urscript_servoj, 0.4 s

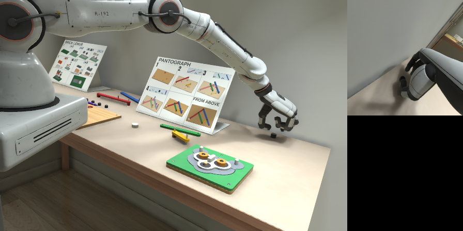R joints 50 74 43 -44 34 61, 608 -710 29, 21 -5 -98, 1 -100 5, 19, tips 24 38 155, 24 95 157, 9 62 105, -14 57 94, -30 55 85. Torso joints 556. Base. Camera -452 -453 369, 94 15 -30, 19 -98 9
servoj([0.8736, 1.2962, 0.7427, -0.7627, 0.5879, 1.0568])
rq_move(219)
set_thumb([0.024, 0.038, 0.155])
set_index([0.024, 0.095, 0.157])
set_middle([0.009, 0.062, 0.105])
set_ring([-0.014, 0.057, 0.094])
set_little([-0.030, 0.055, 0.085])
set_torso([0.556])
set_base([0.000, 0.000, 0.0000])

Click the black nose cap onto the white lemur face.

servoj([0.8753, 1.3406, 0.7062, -0.7669, 0.5796, 1.0656])
rq_move(228)
set_thumb([0.024, 0.042, 0.154])
set_index([0.024, 0.093, 0.156])
set_ring([-0.014, 0.057, 0.093])
